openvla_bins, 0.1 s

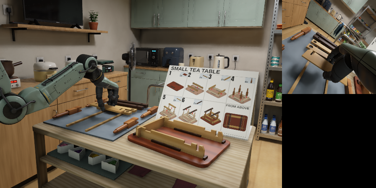R -167 59 1139, 2 96 28, 58 -24 78, 37, tips 20 28 148, 31 84 150, 9 84 150, -14 51 67. Base. Camera 381, 2 -98 -22

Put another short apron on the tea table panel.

136 126 120 135 140 125 49 128 128 128 128 128 128 128 128 128 128 128 128 128 128 128
